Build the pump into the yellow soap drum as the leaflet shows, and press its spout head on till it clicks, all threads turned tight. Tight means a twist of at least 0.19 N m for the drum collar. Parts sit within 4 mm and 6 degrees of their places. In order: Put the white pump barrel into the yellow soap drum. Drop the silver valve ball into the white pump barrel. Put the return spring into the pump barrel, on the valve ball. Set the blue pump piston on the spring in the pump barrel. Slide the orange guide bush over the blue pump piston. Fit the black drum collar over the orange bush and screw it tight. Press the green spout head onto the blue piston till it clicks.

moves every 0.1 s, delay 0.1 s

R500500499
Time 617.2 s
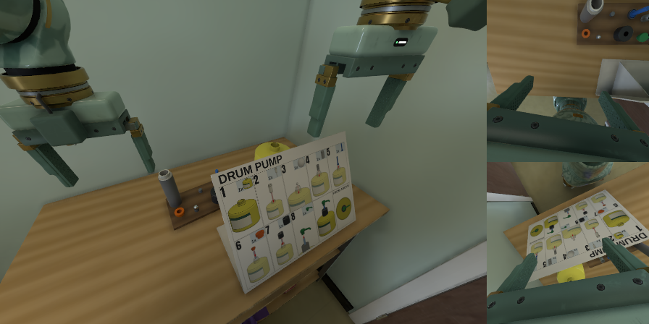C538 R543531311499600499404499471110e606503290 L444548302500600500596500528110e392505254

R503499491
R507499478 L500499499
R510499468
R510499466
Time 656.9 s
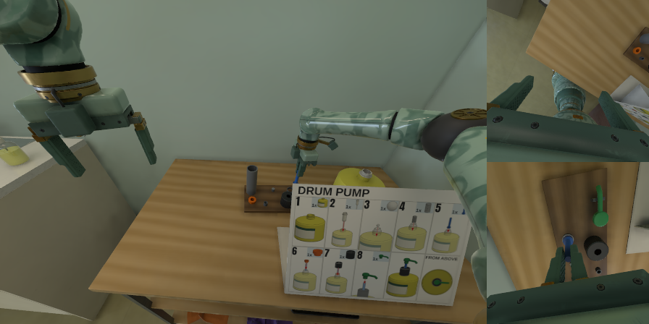C538 R559604370500600501508501400010e598534311 L442548309500600500596500528110e395499254

R540468494499489500500
R543471494499489500500
R544473494499489500500
R546476493500489499500
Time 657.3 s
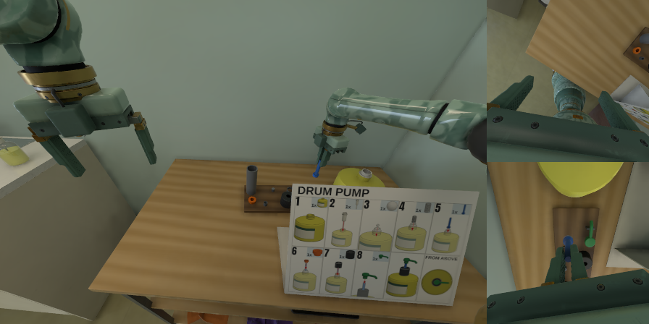C538 R577591367499600500525501403010e609532303 L442548309500600500596500528110e395499254

R546478493500489499500
R546479494500489500500e517498483
R547481494499489500500e513499485
R545484493499489499500e510499487
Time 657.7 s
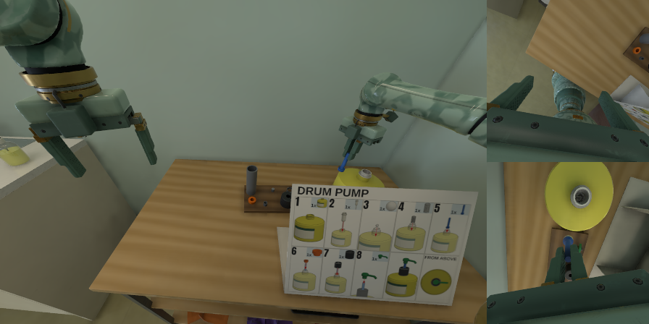C538 R597583365499600501541501409010e617533295 L442549309500600500596500528110e395499254

R542487494500490499500
R533491496500492500500
R524497496500495500500
R512500498
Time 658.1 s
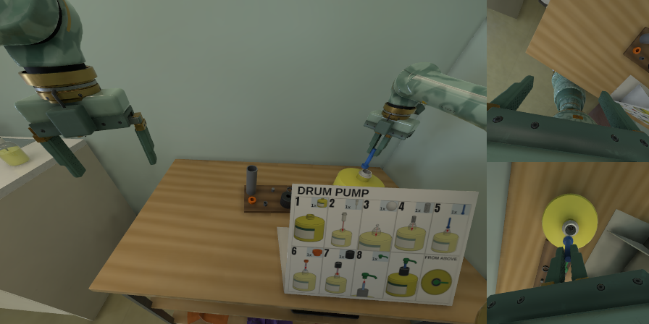C538 R612579362499600501552501414010e620533291 L442549309500600500596500528110e395499254

R503500499
hold
hold
hold
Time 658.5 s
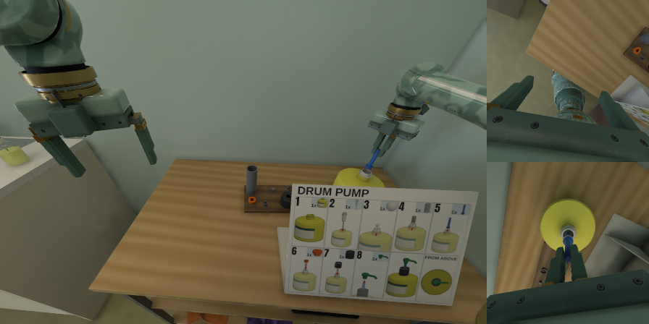C538 R613579362500600501552501415010e620533291 L442549309500600500596500528110e395499254

hold
R501506500500499499500
R503513501500499498500
R502516501
R501515500
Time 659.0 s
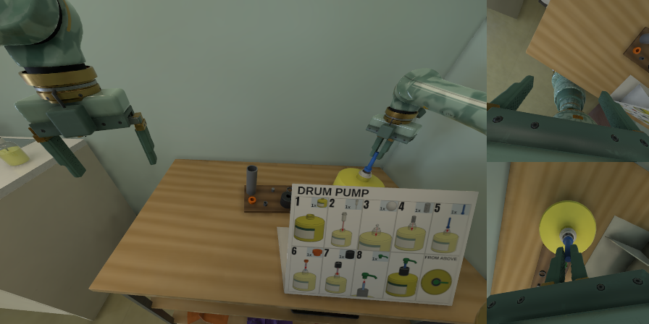C538 R614584363502600500553500415010e620534291 L442549309500600500596500528110e395499254

R500515499
R500513499
R500508499
hold
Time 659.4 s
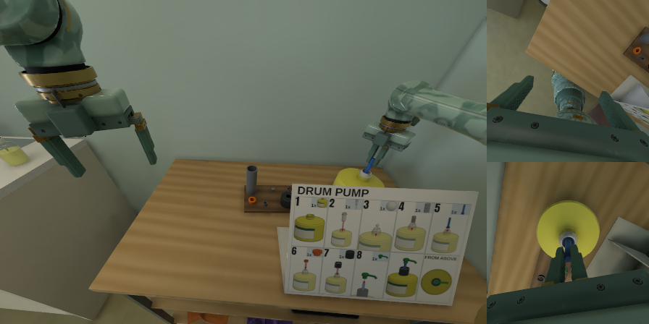C538 R614589363502600501553500415010e621536291 L442549309500600500596500528110e395499254

hold
hold
R500500500500500500516
hold
hold
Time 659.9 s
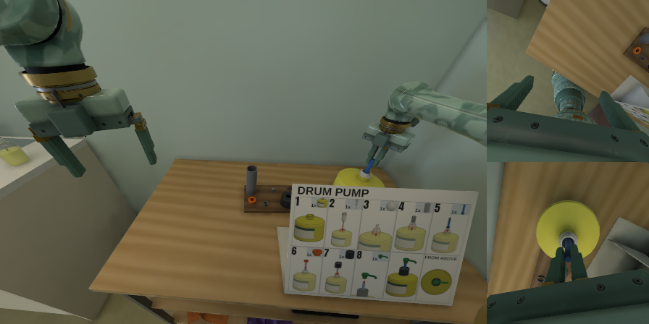C538 R614589363502600501553500415026e621536291 L442549309500600500596500528110e395499254

R500499499
R500497499
R500484499
R500469500
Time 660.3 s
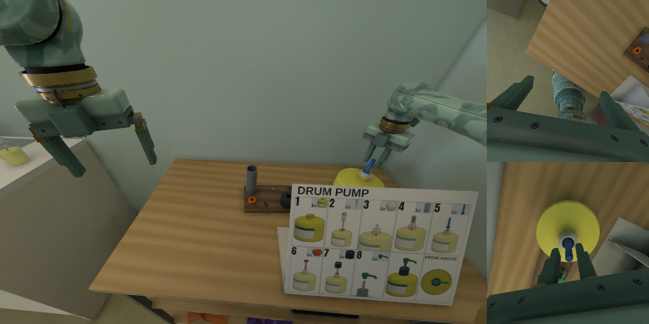C538 R614588362502600501553500415026e621536291 L442549309500600500596500528110e395499254

R500464499
R499469497
R493483489500498499500
R484496480500496499500
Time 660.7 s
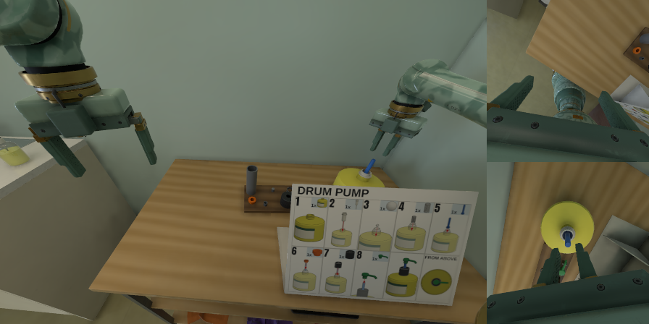C538 R613575361502600501553500415026e621533290 L442549309500600500596500528110e395499254

R471507476500495500500
R458515477499493501522
R452520481499493501500
R450522485499493501500e496500504
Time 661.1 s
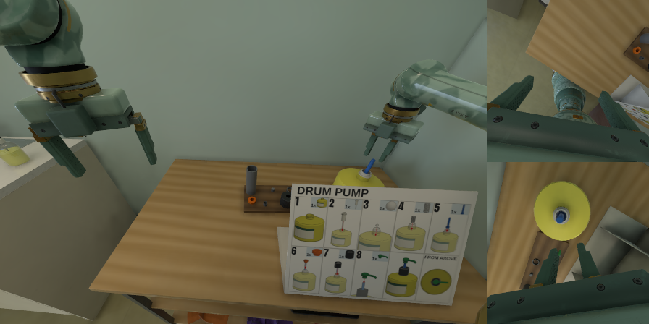C538 R599579352502600501560500420048e624536286 L442549309500600500596500528110e395499254

R449522488499492501500e492497510
R448523490500492501500e489497515
R449524492500493501500e486497519
R448523494500492501500
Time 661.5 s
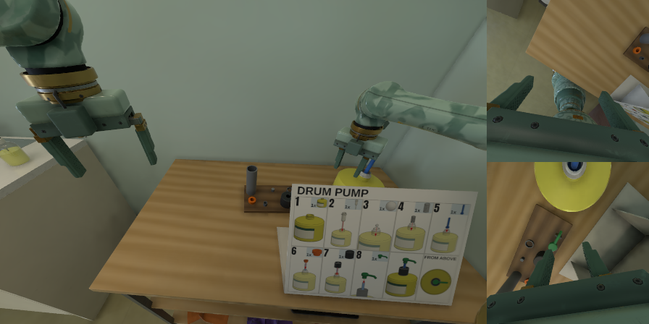C538 R577589348502600501569500427048e620534292 L442549309500600500596500528110e395499254

R449523495499492501500
R448524496500492501500
R449525497500492501500
R449525498500493501500
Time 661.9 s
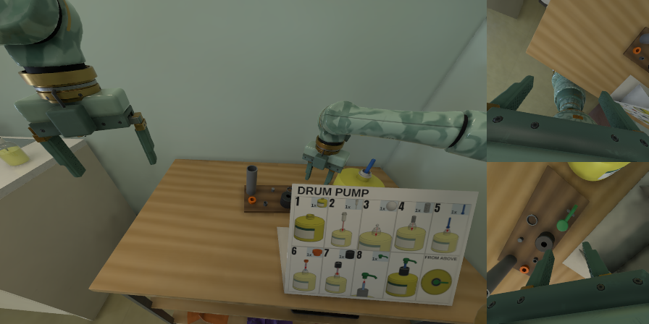C538 R555599346502600501577499436048e609534304 L442548309500600500596500528110e395499254

R448525500500493501500e462504528
R449525502500492501500e460507526
R450525503500492501500e459510523
R450525505500492502500e455513521
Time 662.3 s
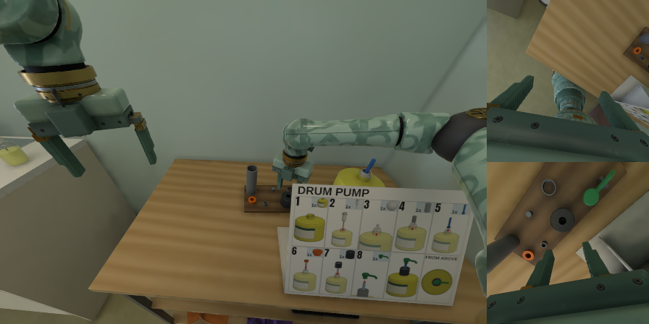C538 R533609347502600500584499445048e591537315 L442548309500600500596500528110e395499254

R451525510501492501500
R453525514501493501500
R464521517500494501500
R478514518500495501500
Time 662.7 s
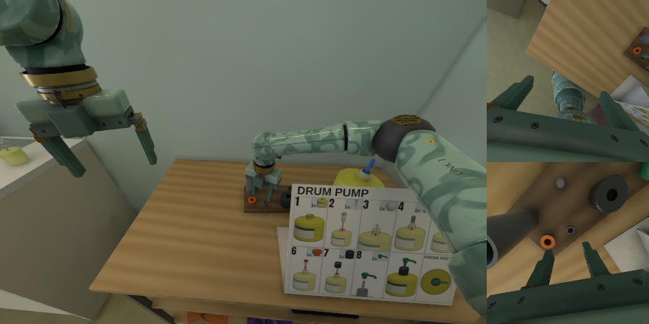C538 R513620352501600500589499454048e572544321 L442549309500600500596500528110e395499254

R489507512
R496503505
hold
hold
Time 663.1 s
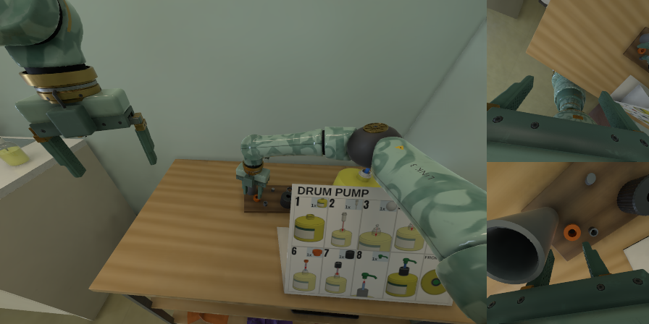C538 R509623357500600500590500457048e568546322 L442549309500600500596500528110e395499254

R501497500502495500500
R503494501503491500500
R505495502504488500500
R508498503504487500500
